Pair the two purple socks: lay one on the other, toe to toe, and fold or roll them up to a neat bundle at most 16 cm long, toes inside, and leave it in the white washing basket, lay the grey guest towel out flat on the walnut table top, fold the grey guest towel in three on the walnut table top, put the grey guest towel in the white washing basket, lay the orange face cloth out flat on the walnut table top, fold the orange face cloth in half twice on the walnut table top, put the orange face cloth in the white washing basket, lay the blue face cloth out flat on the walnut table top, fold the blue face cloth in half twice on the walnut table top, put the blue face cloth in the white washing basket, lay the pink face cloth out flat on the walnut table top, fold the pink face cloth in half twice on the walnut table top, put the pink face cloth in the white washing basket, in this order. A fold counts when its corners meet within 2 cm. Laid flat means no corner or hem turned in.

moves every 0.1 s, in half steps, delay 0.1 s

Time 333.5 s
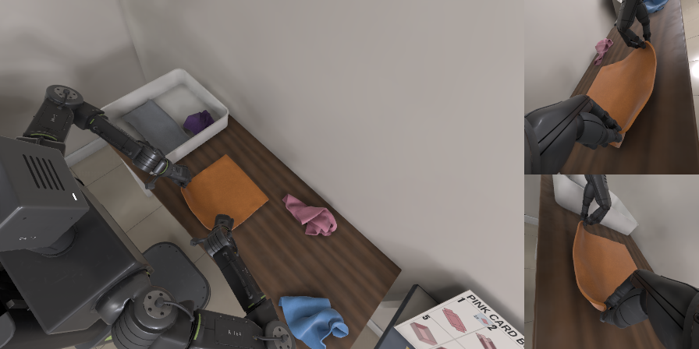C563 R495743313497600496510504599002t512527606i516542605m503541604r489539602l477539592e532689226 L455742355495600497401495489000t513466606i519457606m503459605r489462602l477460592e369677386

R528452503494520515500e518466503 L508452526485476506500
R533452510491522518500 L513452530484474508500
R538454516490524520500 L520452533481474508500
R542456521488526519500 L527454538480472510500
R544458528488528519500 L533458543480472510500e528476513
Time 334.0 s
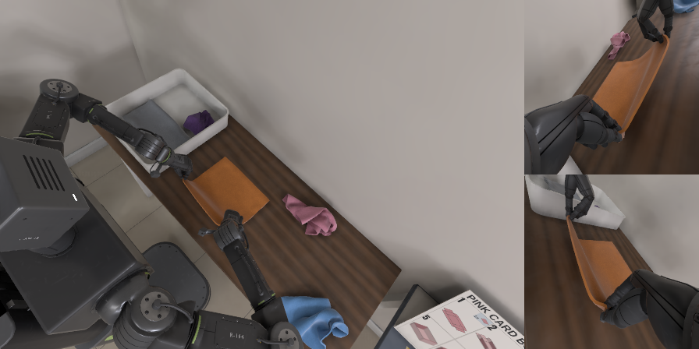C563 R501734315484598492524512596002t511527606i516542605m503541604r489539602l477539592e535682228 L458733360492598485405488473000t513465606i519456606m503459605r489462602l477460592e370672387

R547462533489528522500 L538464546479472512500
R551472539489528522500 L540474550480472510500
R553484543490530520500m501496499 L541484551480470510500
R555494544490530520500r501499500 L546492552480470510500
R556498545490532520500 L547498553480468510500
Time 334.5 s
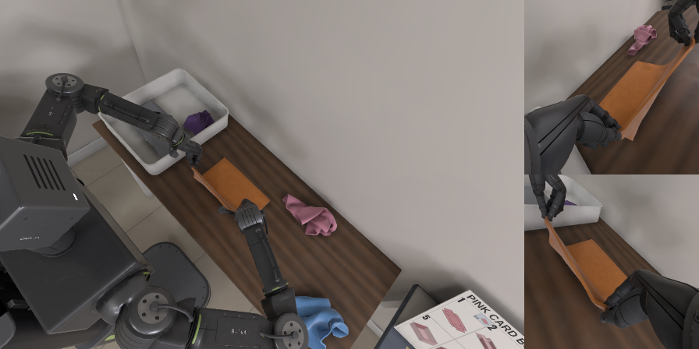C563 R512727324464593489543527586001t511527606i516542605m503541605r489539603l477539592e537680235 L468727371489593465415473454000t514463605i519455606m503459605r489462602l477460592e378670390

R558500546491530518500 L549500555481468508500
R556502545492530517500 L549500555482470507500
R553504543492528517500 L547504551484472505500
R550510540494528515500 L542510547484472505500
R547520538494526515500 L540522543485474506500
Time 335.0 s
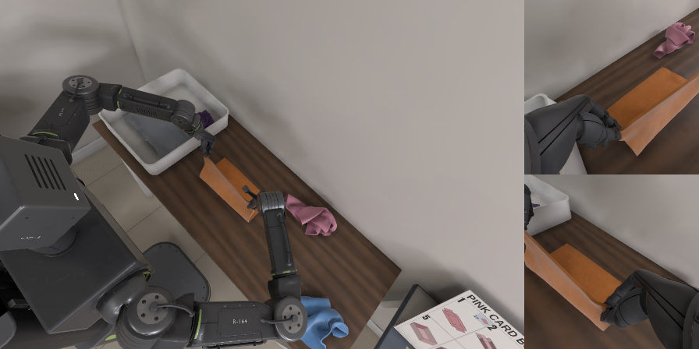C563 R524727335449585492555540573001t511527606i516541605m503541605r489539603l477539592e537681244 L479727382494586449429460442000t514463605i519455606m503459605r489462602l477460592e389672390

R545532537495526514500 L539532542485474506500e549512495
R542540534495524514500 L535538539486476505500
R537542531496522512500t504522493 L532540537488478503500
R532542524497520510500 L526542532490480503500
R527538521498518509500 L522540527493482502500
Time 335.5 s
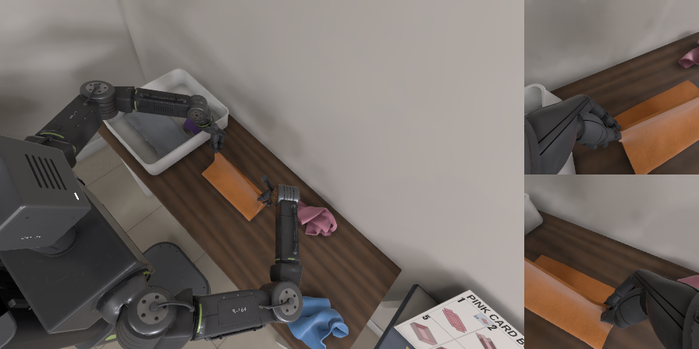C563 R533735343438579499562549561001t510528606i516542605m503541605r489539603l477539592e535685253 L488734391501579439441451436000t513463605i519455606m503459605r489462602l477460592e399675389

R524536518497516508500 L519538524493484502500
R522536517497514508500t504522492i500490496 L519536522493486502500
R521536516498512506500 L517534520493486502500
R519534514498512506500 L516532519494488501500
R516534512499512504500 L512532517494488501500
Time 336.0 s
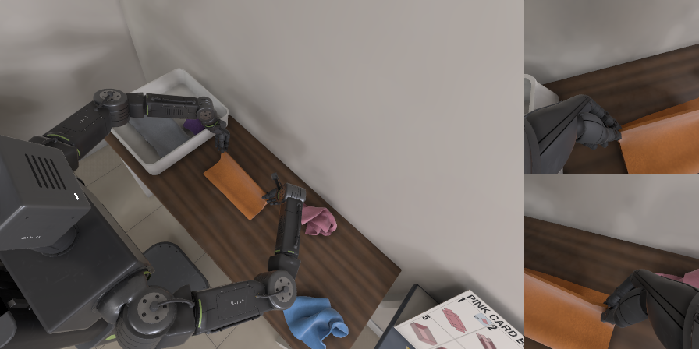C563 R538742347433574505565555553001t510528606i517542605m503541605r490539603l477539592e532688259 L492742396506575434450445433000t514463605i519455606m503459605r489462602l477460592e407680386

R514534511499510504500 L512532514494490501500
R512534507499508504500 L509532512497490500500
R509530504499506502500e490504523 L507528508497494500500
R504524501499504502500 L504522505
R502514501 L500514503500498500500
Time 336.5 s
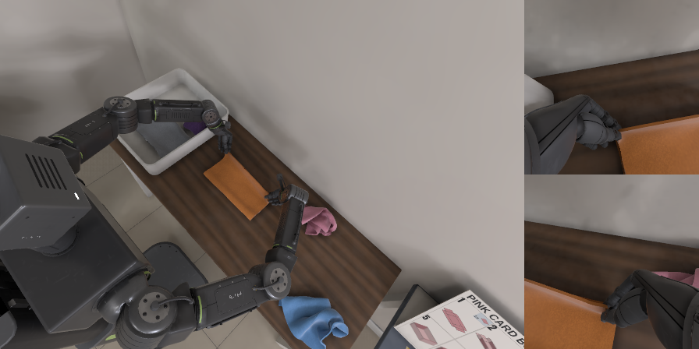C563 R540749350431572508566557549001t510528606i517541605m503541605r490539603l477539592e530690264 L495749398510572432454443432000t514463605i519455606m503459605r489462602l477460592e412683383

R500508500500502500500
hold
hold
hold
R498494496501498498500 L498494496
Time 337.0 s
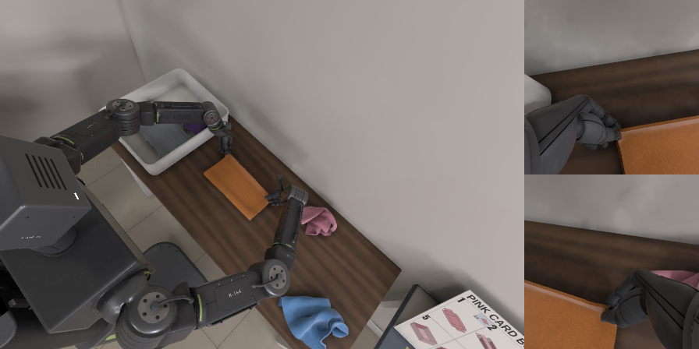C563 R540751350431572508566558548001t510528606i517541605m503541605r490539603l477539592e529690265 L495750399510573432454443432000t514463605i519455606m503459605r489462602l477460592e412684383

R496488495500496497500 L496488495503502500500
R493478492501494496500 L494476491503506500500
R490470490501492496500 L492468487504510498500
R486464489501490496500 L490464483504512498500
R482464487501488496500 L489464482506510499500
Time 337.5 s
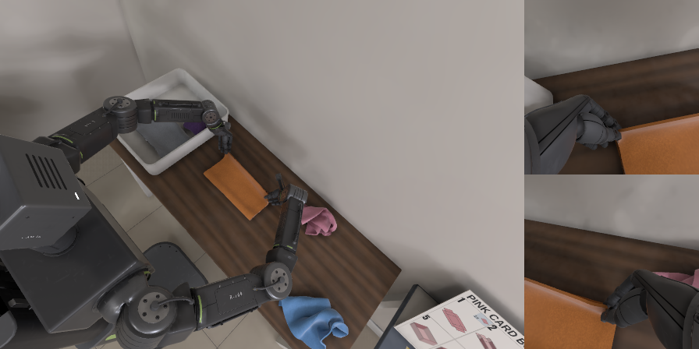C563 R539745348433574505565555552001t510528606i517541605m503541605r490539603l477539592e531688262 L494745396507574434450445433000t513463605i519455606m503459605r489462602l477460592e409682384

R481466486502490497500 L486468479504510501500
R480470483502492497500 L483470477503508500500e479482512
R480474480501494498500 L481472476503508500500
R478476479500494497500 L479476474
R480482483 L481482478500504500500
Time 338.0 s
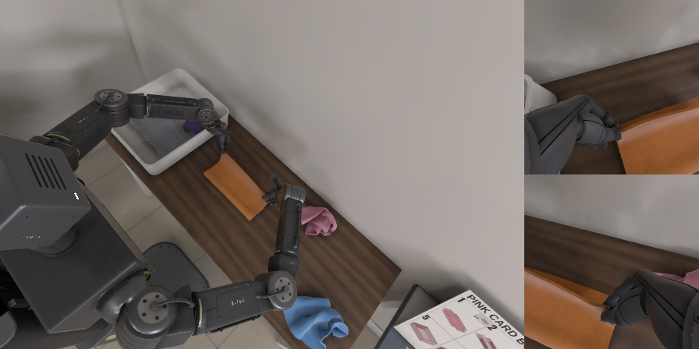C563 R535739345435576502564553556001t510528606i517541605m503541605r490539603l477539592e533687256 L490739392504576436446447434000t513463605i519455606m503459605r489462602l477460592e404678387

R487488488498496499500 L486488485500502500500
R492494494 L492492491500502500500
L496496495
hold
hold
hold
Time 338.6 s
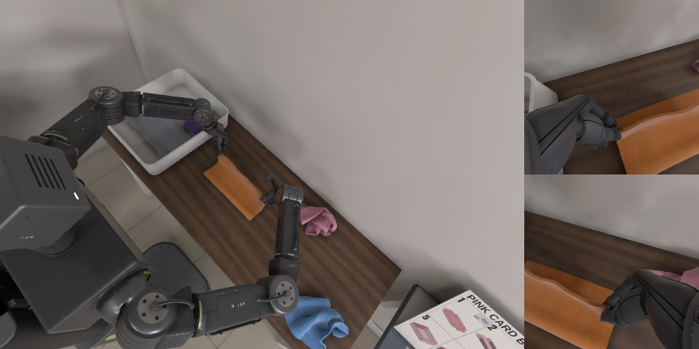C563 R533739344435576501563553557001t511528606i517541605m503541605r490539603l477539592e534686255 L489738390503576436446447435000t513463605i519455606m503459605r489462602l477460592e401677388

hold
R495492494501498498500 L495494494503502500500
R488486489502494497500 L490488487503506500500
R479476482503490492500 L481476478508510499500
R472468474503486490500 L475466471511514498500
R466462469502484487500 L469462464512516497500
R464462468502484487500 L466462462512516497500
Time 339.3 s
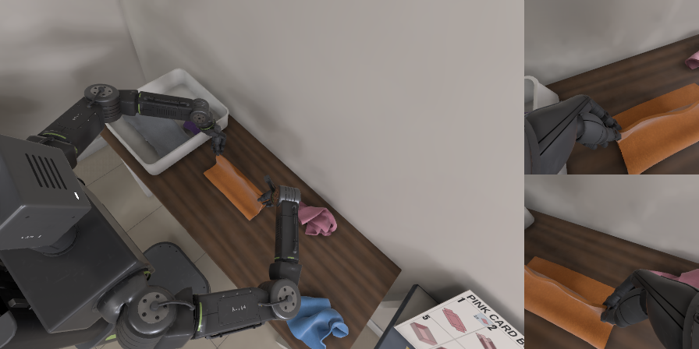C563 R530734340439579498562549561001t511528606i517541605m503541605r490539603l477539592e535684250 L486734387500580440441451436000t513463605i519455606m503459605r489462602l477460592e396675389

R464464468504486488500 L466464462512514497500
R464466468504488488500 L466466462512512497500
R462466464506490489500e509480464 L465466461511510496500
R463468462504492491500 L463468459511510496500e464478505
R469474469503494492500 L467474465508508496500
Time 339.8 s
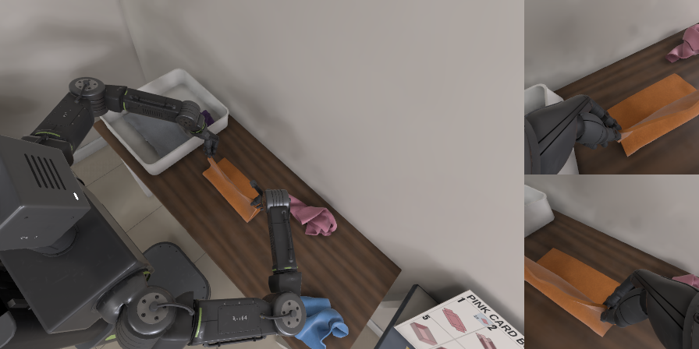C563 R522726332449586496560540569001t511528606i517542605m503541605r490539603l477539592e537680242 L477726378497586449433460437000t513463605i519455606m503459605r489462602l477460592e387671390

R477482478501496496500 L477482475
R492496491500498500500 L492496491500500500500
R508510506499504504500 L505510506496496502500
R521524518497508510500 L519524522490492503500
R529534527495512514500 L527534531486488505500
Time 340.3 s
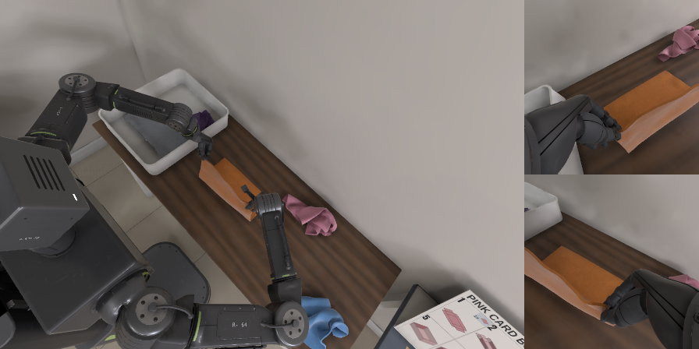C563 R520726331449586496560539570001t511528606i517542605m503541605r490539603l477539592e537680241 L475725376497586450433461437000t513463605i519455606m503459605r489462602l477460592e386670390

R535542534495516516500 L532542537484484505500
R536544535496518515500 L534544538485482504500
R533544533498516513500 L533544535486482502500
R529542527497516510500 L529542532489484502500
R526540525497514510500 L524540528490486503500
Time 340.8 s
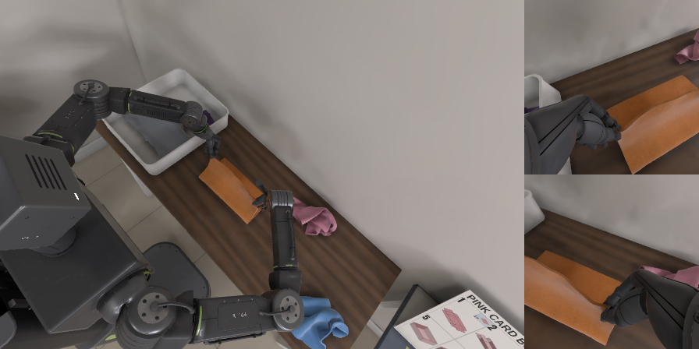C563 R528736339438578499563550560001t511528606i517542605m503541605r490539603l477539592e535685249 L484735384501579438442450435000t513463605i519455606m503459605r489462602l477460592e394676389

R523536523498514509500 L522536524492488501500
R520534520500512507500 L520534523492488501500
R520534517498512506500 L518534519494488501500
R518534516498512506500 L516534519494488501500
R518534516498512506500 L517534518494488501500
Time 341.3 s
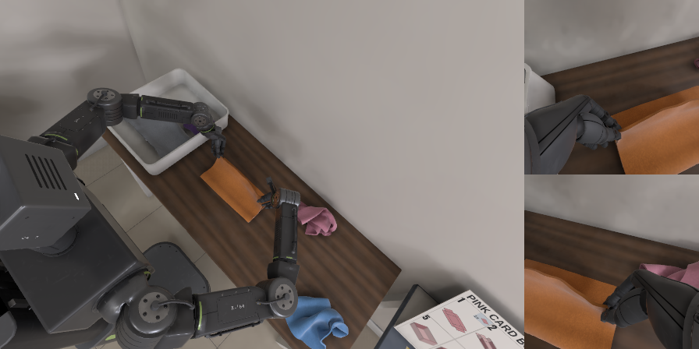C563 R533744344433574504564555553001t510528606i517541605m503541605r490539603l477539592e533689255 L489743390506575434449445434000t513463605i519455606m503459605r489462602l477460592e401680387

R514534515499510504500 L515534516494488501500
R513532512500510503500 L514530515497490500500
R510524507 L510524510
R506516505500506500500 L505516506500496500500
L502508501500496500500
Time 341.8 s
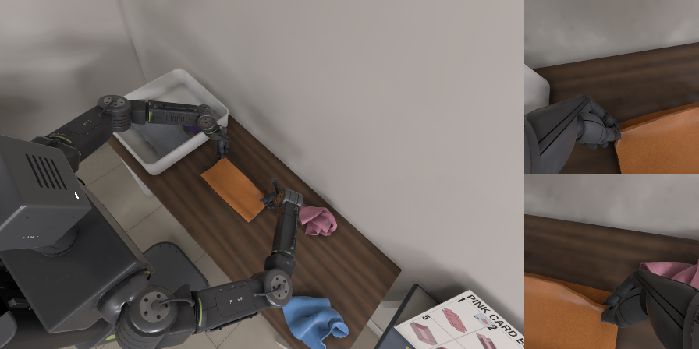C563 R536750347431572508566557549001t510528606i517541605m503541605r490539603l477539592e530691259 L492750393510573432454443432000t513463605i519455606m503459605r489462602l477460592e406684384

hold
hold
hold
R500498500t504521493i500492497r500500499l500501500 Lt501485494i498511496m501504498r500499500l500499500
Rt503515496i500496499m500499499r500503500l500504500 L500498500t500492496i498508497m501501499r500497500l500498500
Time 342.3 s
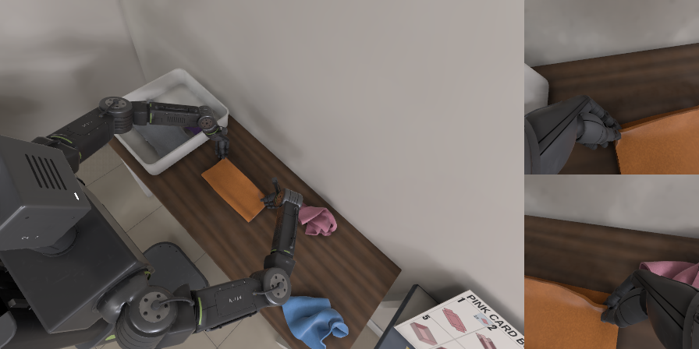C563 R536751347431572508566557548001t511528606i518542605m503542605r490539602l477540592e530691260 L492750393511573432454443432000t513463605i519456606m503459605r489462602l477460592e406684384

R503498502t502504498i500507501m500506500r500509500l499509500 L500498503t499504499i499498499m501494500r500493500l500491500
R505498504t502506499i500506501m500503500r500506500l500505500 L502498504t499501499i499501499m500497500r500495500l499496500
R505498506t502500499i500509500m500508500r500507500l500508500 L504496505t500506500i499494499m500491501r500493500l500494500
R505496506t502503499i500505499m500503500r500502500l501503500 L504496505t501501499i500496498m500497500r500497501l501498500
R506496505t502497499i500512498m501507500r500507500l499507500 L504496505t501507499i500488498m500493500r500493501l501494500
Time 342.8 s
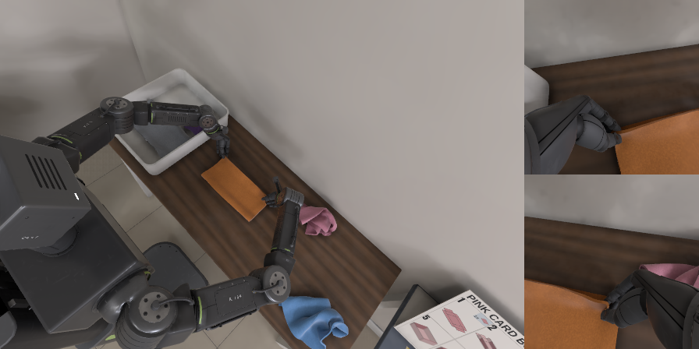C563 R538751349431572508566557548007t513530605i518550606m503550605r489548602l477550592e530691261 L493750394511573432454443432004t513469604i518453604m503452605r489453602l477452592e408684384

R506496502t501499499i500503498m500501499r500502500l500503500 L502496504t500502500i500496500m500498500r500497500l500497500
R506496502t500494500i500504500m500505500r500507500l500506500 L502496504t500506500i500494501m500494500r500493500l500493500
R506496502i500500501m500503500r500504500 L500496503i500498501m500496500l500494500
R504494501t499492500i500505500m500507500r500508500l501507500 L500494503t500507500i500495500m500493500r500492500l500492500
R503494500t500497500i500501500m500503500r500503500l500503500 L499494502t500503500i500498500m500498500r500497500l500497500
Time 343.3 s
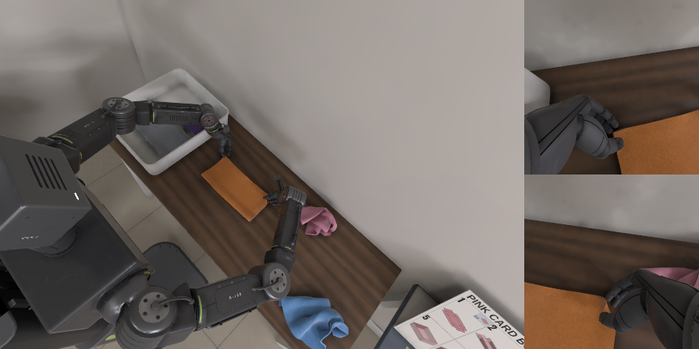C563 R539750349431572508566557548020t513523604i518556605m503556605r489556602l477557592e530690263 L493750396511573432455443432019t513476604i518445605m503445605r489444602l477443592e409684384

R502492497501498498500t500495500i500505500m500505500r500505500l500506500 L499492502t500505500i500496500m500496500r500495500l500495500
R502488497500496497500t500497500i500502500m500502500r500502500l500503500 L499488502503504500500t500503500m500498500r500498500l500497500
R502480497500490493500t500495500i500504500m500504500r500504500l500505500 L499480502507506500500t500504500i500496500m500496500r500497500l500496500
R502474497500482487500t500497500i500502500m500502500r500502500l500502500 L498472499513510500500i500498500m500498500l500498500e503480510
R501464496500474483500t500497500i500504500m500503500r500503500l500503500 L498464499517514500500t500503500i500498500m500497500r500497500l500498500e497472510
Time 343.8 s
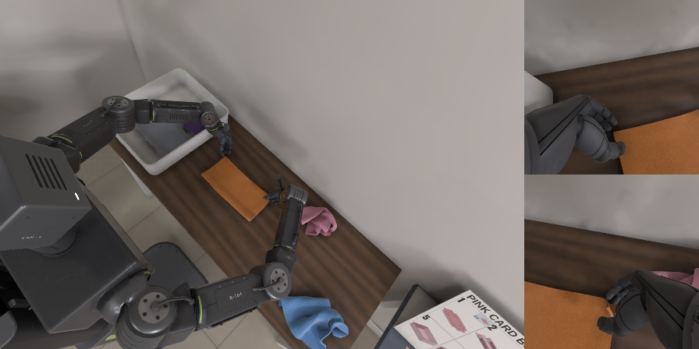C563 R540747349435576503565554553032t512517604i518561605m503561605r489562602l477564592e530689263 L493746396508576435452446431030t512482604i518440605m503440605r489439602l477437592e408682385

R501458496501470478500t500498500 L498458496522518501500i500498500l500498500e496470512
R501454496503468477500t500497500m500503500r500503500l500502500 L498454499524518501500e496470512
R501454496503468477500i500501500l500502500 L498454496524518501500
R501462496502474481500i500501500 L498462496520516500500
R500472497502482487500e509480502 L500472497514512501500
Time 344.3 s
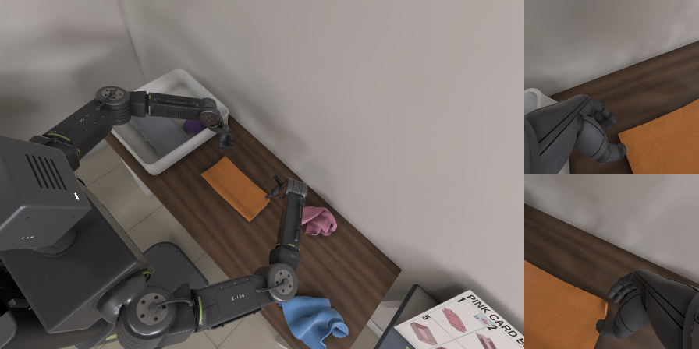C563 R541738348448585492560543567038t512514604i518564605m503565605r489565602l477567592e533684261 L493738396500585448443457430033t512483604i518438605m503438605r489437602l477436592e406675388

R498486499502490491500
R498492499
L498498499
hold
hold
R497498498500496500500 L494496495501500498500t500501500r500499500
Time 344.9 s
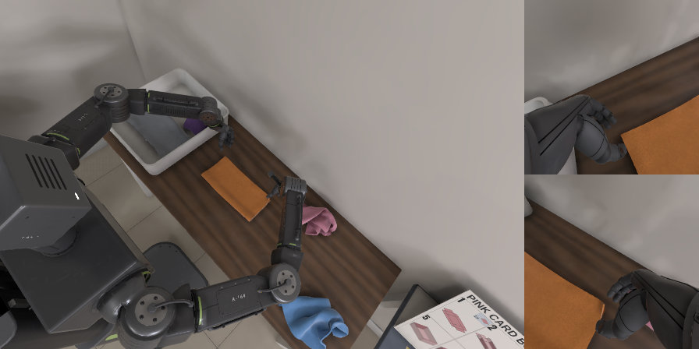C563 R541737348451587491559540570038t512514604i518565605m503565605r489565602l477567592e534682261 L493736397498587451442459430033t512483604i518438605m503438605r489437602l477436592e406674388

R495498496501492498500 L489496492504502498500i500499500m500499500l500499500
R494498495502484494500 L482494487507504498500
R490498493504476491500 L475494483508506499500
R489498492506472489500 L470492480511506498500
R489500492506470489500 L468492479511506498500t500501500m500499500r500499500l500499500
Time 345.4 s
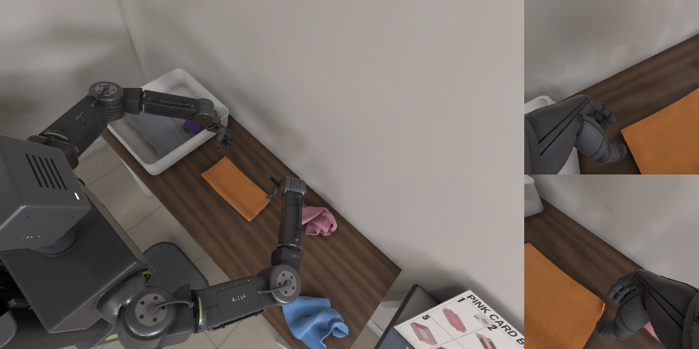C563 R540737347457589486551536578038t512514604i518565605m503565605r489565602l477567592e534682260 L489736394498589455439464430035t512484604i518437605m503437605r489437602l477435592e401673389

R490500490506468489500 L467492477511506498500
R489500492507468490500 L467494477511508498500i500499500
R489500492507468490500 L467494477511508498500
R489498492507468490500 L470494477511508498500t501501500
R490498490507468490500 L470496477511508498500
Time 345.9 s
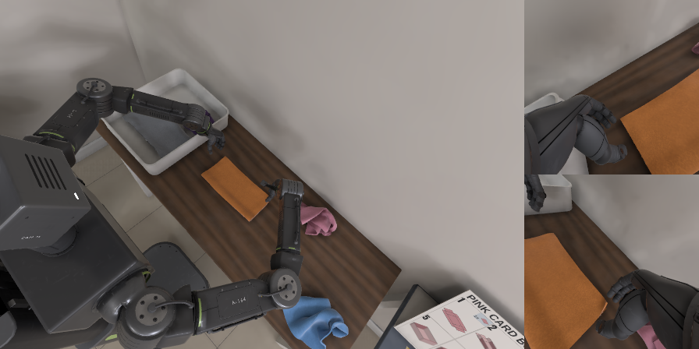C563 R538737345470593481530528591038t512514604i518565605m503565605r489565602l477567592e535683258 L482734389498594465434472430037t513485604i518436605m503436605r489436602l477434592e393672390

R490500490509468492500t500499500i500501500m500501500r500501500 L468496476512508497500i500499500m500499500r500499500l500499500
R488500489509468492500 L469496474511508496500
R487500490509468492500 L470496477511506496500t500501500e474494501
R490500490510468493500 L471496475510506497500e477494500
R490500490510468493500l500501500 L471498475511508498500t500501500i500499500m500499500r500499500l500499500e477494500
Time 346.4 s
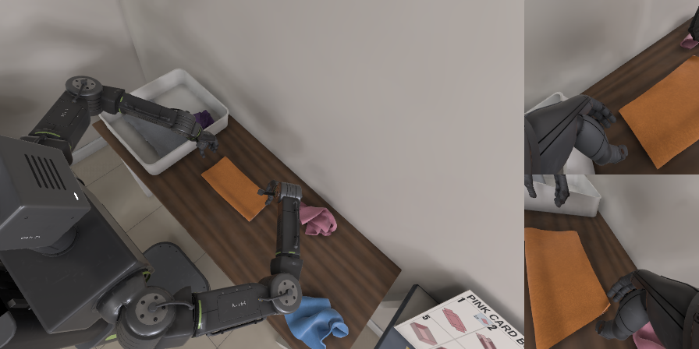C563 R537737343480596482508520598040t512513604i518565605m503566605r489566602l477567592e535683255 L475734385499596474430480431038t513486604i518435605m503435605r489435602l477433592e386671390

R490502490510468493500 L471498475511508498500
R489502492510468493500 L471498475512508497500t500501500
R489502492511468496500 L471498475512508497500
R487502490511468496500 L471500473512508497500t500501500i500499500m500499500r500499500l500499500
R487502488511464496500 L470500470511508496500
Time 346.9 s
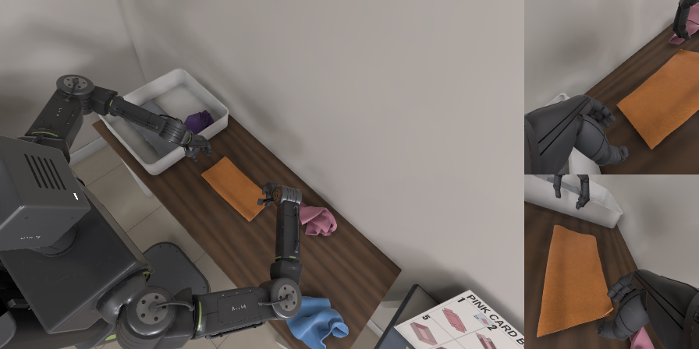C563 R535738342488598486487513598040t512513604i518565605m503566605r489566602l477568592e535684252 L470734380499598482426488434040t513487604i518434605m503434605r489434602l477432592e380671390

R487504488514462495500i500501500r500501500 L469500469512508497500t500501500r500499500l500499500
R487506488515460496500 L467502467514510495500
R486508489515458496500 L467504467514510495500t500502500i500499500m500499500r500499500l500499500
R486510489514458498500e497506500 L467504467515510494500
R487510490514458498500t500499500m500501500l500501500 L467504467514510495500i500499500m500499500r500499500l500499500
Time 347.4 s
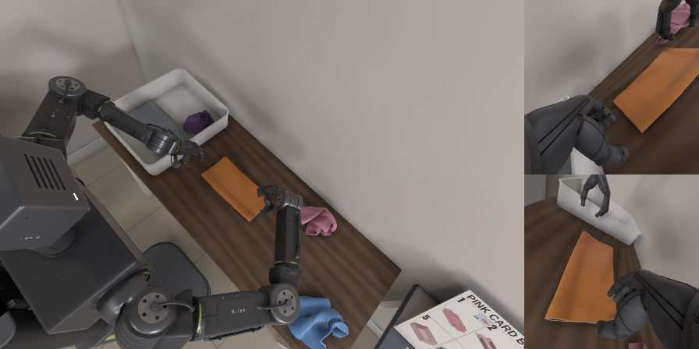C563 R532740340495600494457503590040t512513604i518566605m503566605r489567602l477568592e534686250 L463734374502600493421497439043t513489604i518433605m503433605r489433602l476431592e374672388

R487512490514460498500 L469504469514510495500
R487512490514462501500 L469504471512508494500i500499500m500499500r500499500l500499500
R487514490512466501500 L471504473512508494500
R489514492512470501500 L472506474511508496500t500501500r500499500
R490514493509474502500 L478504476508506496500
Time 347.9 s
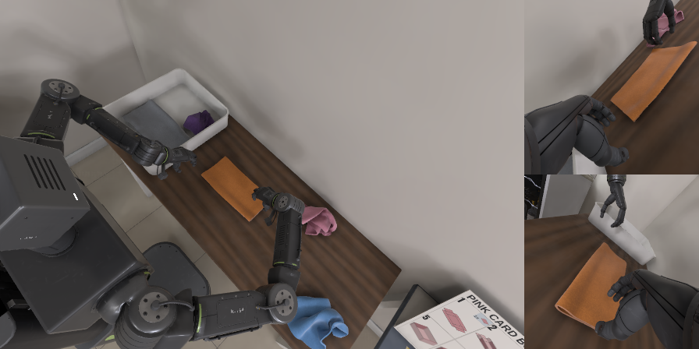C563 R530743338495600503434495575041t512512604i518566605m503567605r489567602l477568592e533689250 L456735368506600502417506444045t513489604i518432605m503432605r489432602l476430592e368674386

R492516494507480500500 L483504480506506495500
R495516496504486501500 L488502486505504496500
R497516498 L490502490504504498500
R498516499500496500500 L492502494
R498516499 L494502495501502498500
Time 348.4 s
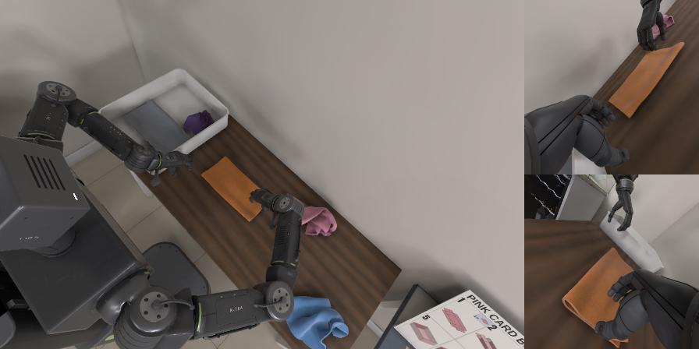C563 R529747338494600505426492567041t512512604i518566605m503567605r489567602l477568592e532691252 L454736365509599506416511447045t512490604i518432605m503432605r489431602l476430592e365675385

R500518497 L495502494
R500520497 L496500495501502498500
R498520499 L496500495e500494503
R498522499 L498500496501502498500
R498522499 L497500498
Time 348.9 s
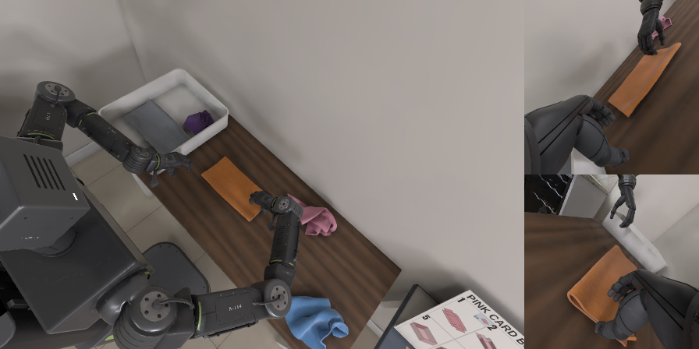C563 R529751338494600505426492567041t512512604i518566605m503567605r489567602l477568592e530693253 L453737365510599507415512449045t512490604i518432605m503432605r489431602l476430592e365675385

R500522497
R500516497
R498510499
R498506499
hold
